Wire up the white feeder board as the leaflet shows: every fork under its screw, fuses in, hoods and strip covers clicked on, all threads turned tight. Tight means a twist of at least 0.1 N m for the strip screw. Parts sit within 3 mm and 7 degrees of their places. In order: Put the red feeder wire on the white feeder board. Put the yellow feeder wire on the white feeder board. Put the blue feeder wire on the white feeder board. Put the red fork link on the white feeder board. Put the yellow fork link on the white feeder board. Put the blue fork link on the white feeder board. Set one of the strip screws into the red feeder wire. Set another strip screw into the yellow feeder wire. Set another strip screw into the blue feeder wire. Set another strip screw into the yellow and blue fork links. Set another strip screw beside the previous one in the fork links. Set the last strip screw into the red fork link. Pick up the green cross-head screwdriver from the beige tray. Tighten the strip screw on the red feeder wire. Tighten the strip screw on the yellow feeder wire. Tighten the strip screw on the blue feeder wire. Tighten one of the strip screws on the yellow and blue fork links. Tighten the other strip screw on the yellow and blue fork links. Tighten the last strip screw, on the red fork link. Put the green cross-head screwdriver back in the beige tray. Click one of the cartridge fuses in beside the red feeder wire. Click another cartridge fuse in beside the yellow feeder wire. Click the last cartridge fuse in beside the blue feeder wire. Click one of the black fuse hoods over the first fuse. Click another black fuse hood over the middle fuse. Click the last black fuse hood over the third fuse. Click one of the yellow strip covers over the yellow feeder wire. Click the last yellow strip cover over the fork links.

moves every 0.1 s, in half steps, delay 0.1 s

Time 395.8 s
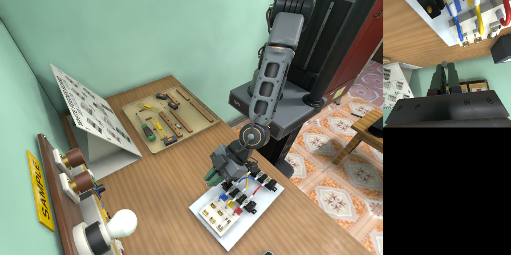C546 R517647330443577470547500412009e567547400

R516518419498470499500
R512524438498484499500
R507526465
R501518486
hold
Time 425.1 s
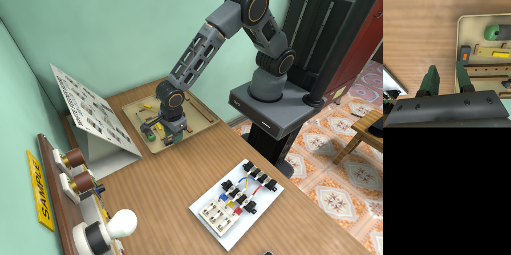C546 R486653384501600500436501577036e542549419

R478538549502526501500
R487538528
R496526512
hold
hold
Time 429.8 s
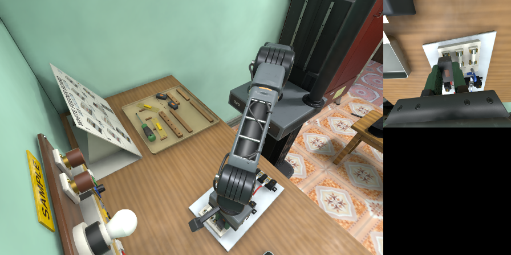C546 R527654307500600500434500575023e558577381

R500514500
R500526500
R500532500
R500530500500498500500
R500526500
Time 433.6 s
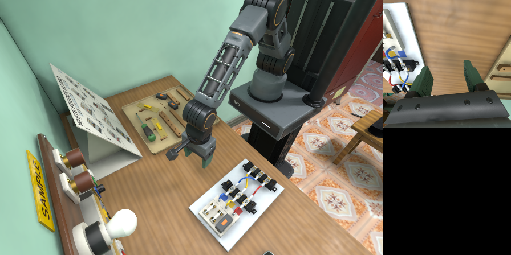C546 R508649358500600500423501564063e552548408

R463498602500490500500
R461498604500490500500
R463500602502490501500
R463500602502490501500
R461502604501490498500
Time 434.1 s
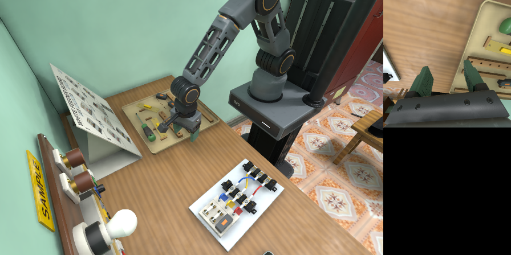C546 R497648386500600499418500557063e550543421

R460502603501490498500
R461502604502490501500
R461504604502490501500
R461504604502490501500
R461506601503490500500
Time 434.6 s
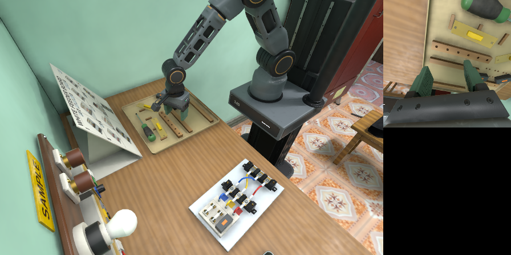C546 R487649413500600499413501549063e546541433

R460506603501488498500
R460508603500490500500
R461510604502490501500
R463512602502490501500
R461516601500490500500
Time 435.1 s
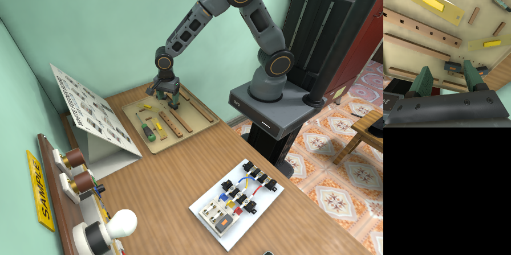C546 R477651440501600500408501540063e540544444

R461520601500490500500
R463524598
R467526590502496501500
R475532566
R484534538
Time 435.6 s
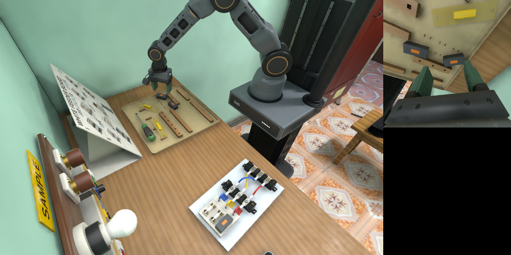C546 R467657465501600499406501534063e532551456

R492522514
R498508503
hold
hold
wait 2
R498514499
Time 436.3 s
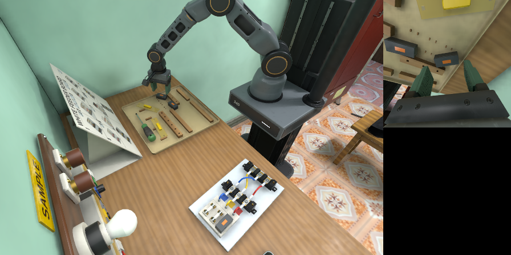C546 R466661468500600500406500534063e529555458

R498528499503498500500
R498534499
R501528498
R502516501
R500506500
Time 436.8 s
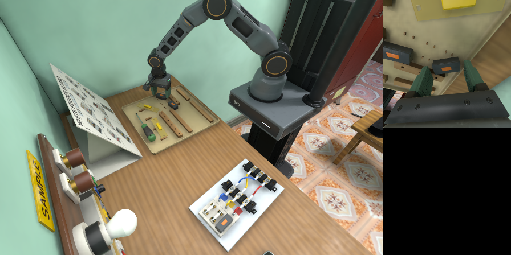C546 R466667468500600501406500533063e526558458

hold
R500500500500500500460
R500500500500500500460
R500500500500500500460
hold
R500500500500500500460
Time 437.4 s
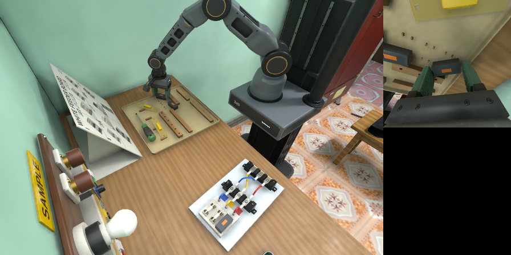C546 R466668468500600501406500533054e526559458

R500500500500500500490
R500500500500500500490
R500500500500500500490
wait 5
R501476498
R502450494
R509440474
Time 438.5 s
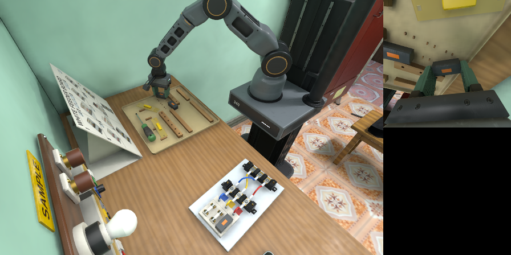C546 R466665468500600501406500533052e526558458

R518444451498498499500
R524452428498492499500
R531458413500486500500
R533468404500480500500
R535474401498478499500
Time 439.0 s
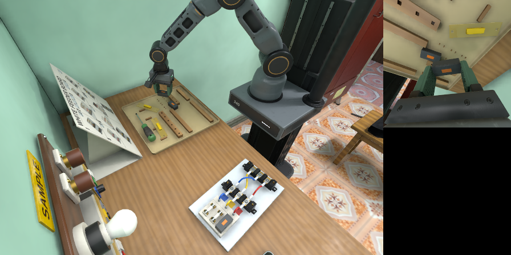C546 R472651451500600501404500526052e535547451

R535478401498478499500
R536482399500478500500
R535486398500476500500
R535488398498476499500
R535490401498478499500
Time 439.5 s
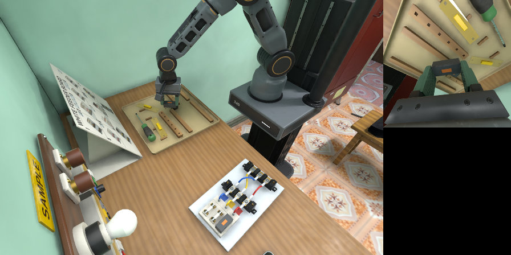C546 R481646425500600501400500506052e544541440

R535492398498478499500
R535494398498478499500
R535494398498478499500
R535496398499478502500
R536498397499478502500
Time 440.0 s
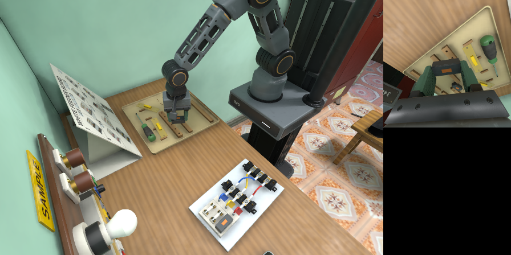C546 R491644398500600501401500485052e549540430

R535500398498478499500
R535500398498478499500
R535502398498478499500
R536502399500478500500
R535502398500476500500
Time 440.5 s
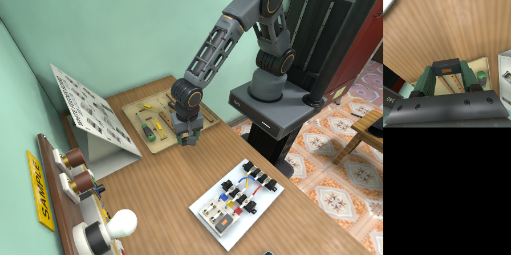C546 R501644371500600501406500466052e551543418

R535504398498476499500
R535506398498478499500
R535508398498478499500
R535508398497478500500
R536510399499478502500
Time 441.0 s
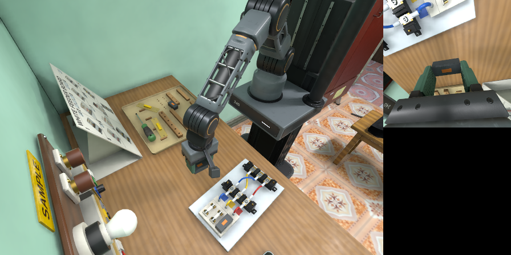C546 R510646345501600501415501447052e553551404

R535510401500478500500
R533514400498480499500
R530516407498488499500
R528520421497494500500
R517526448
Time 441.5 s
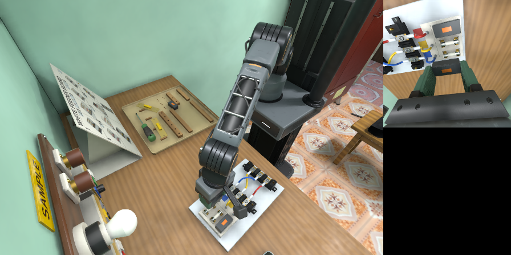C546 R520649319500600501425501434052e555565390

R508530473
R502522491500500500500
hold
hold
hold
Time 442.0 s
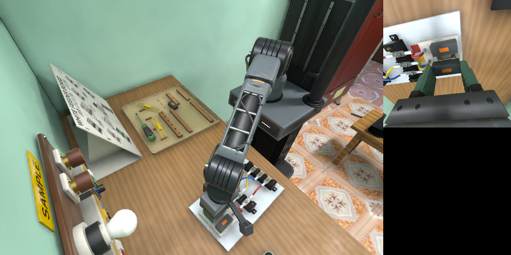C546 R522654314500600500425500434052e556572385

hold
R500512500
R500524500
R500532500
R499530502
R499526502
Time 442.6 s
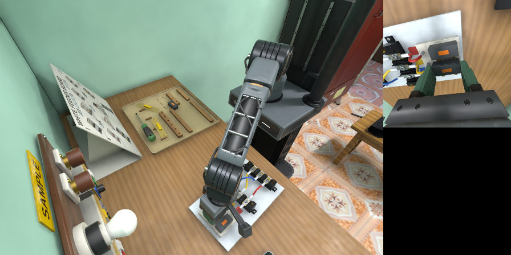C546 R522658314500600500425500434052e555574384

R500522500
R500522500
R500528500
R500528500
R500528500
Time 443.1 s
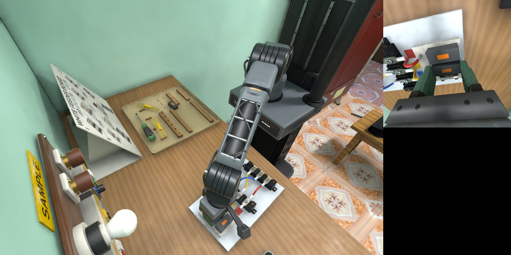C546 R522661314500600500425500434052e555576383

hold
hold
R500510500
R500496500
R500492500
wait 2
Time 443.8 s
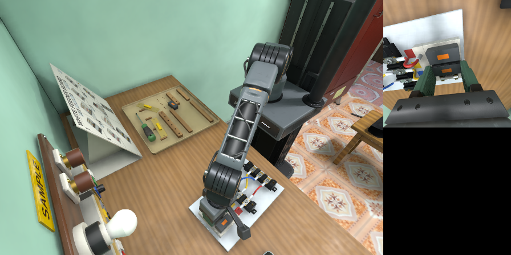C546 R522661314500600500425500434052e555575383

R500492500500500500510
R500492500500500500507
hold
hold
hold
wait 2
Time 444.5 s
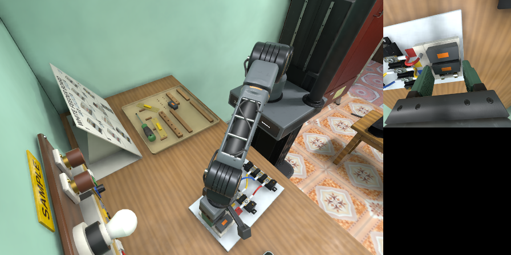C546 R522660314500600500425500434059e555575384

hold
R499480502500500500505
R498460509
R492456527
R487472550500504500500
R479482574500514500500
